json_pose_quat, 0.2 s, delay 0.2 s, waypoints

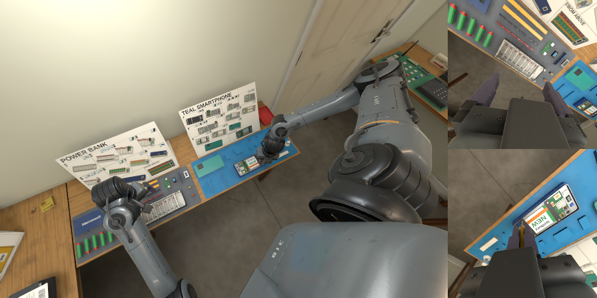R 218 -405 90, 0 0 -100, 81 58 0, 12. L 495 87 221, 0 0 -100, 0 -100 0, 94. Base. Head -52 66. Camera 197 -47 901, 25 -32 -91, -79 -62 0
{"right": {"position": [0.218, -0.405, 0.090], "rotation": [0.002, 0.457, 0.889, 0.000], "gripper": 0.012}, "left": {"position": [0.495, 0.087, 0.221], "rotation": [0.000, -1.000, 0.000, 0.000], "gripper": 0.094}, "base": [0.000, 0.000, 0.000], "head": [-0.906, 1.152]}

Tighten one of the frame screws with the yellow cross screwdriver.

{"right": {"position": [0.219, -0.405, 0.089], "rotation": [0.002, 0.656, 0.755, 0.000], "gripper": 0.008}, "left": {"position": [0.495, 0.086, 0.221]}, "base": [0.000, 0.000, -0.001], "head": [-0.898, 1.152]}
